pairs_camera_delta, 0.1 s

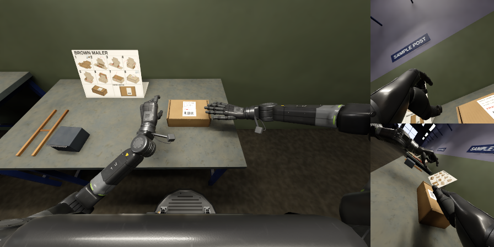R 184 -12 666, -41 41 81, -84 -51 -17, 28, tips 55 104 74, 26 140 101, 4 154 102, -18 145 97, -40 123 85. L -122 -89 594, 14 -40 91, 9 92 39, 37, tips 15 -11 125, 15 -83 125, 7 -44 74, -10 -41 66, -21 -39 59. Base. Head 0 52. Camera 616, 0 -59 -80

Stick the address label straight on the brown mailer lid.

R: position x=+44 y=-5 z=-21 rotation rx=-0.3 ry=+0.0 rz=-0.1 grip=-1 thumb thumb_x=+0 thumb_y=+1 thumb_z=+0 index index_x=+0 index_y=+3 index_z=-4 middle middle_x=+0 middle_y=+0 middle_z=+0 ring ring_x=+0 ring_y=+0 ring_z=+0 little little_x=+0 little_y=+0 little_z=+0 | L: position x=+0 y=+0 z=+0 rotation rx=+0.0 ry=-0.1 rz=+0.0 grip=+4 thumb thumb_x=+0 thumb_y=+2 thumb_z=+0 index index_x=+0 index_y=-2 index_z=+0 little little_x=+0 little_y=+0 little_z=+0 | base forward=+0 left=+0 turn_left=+0.0 | head pan=-0.2 tilt=-0.1
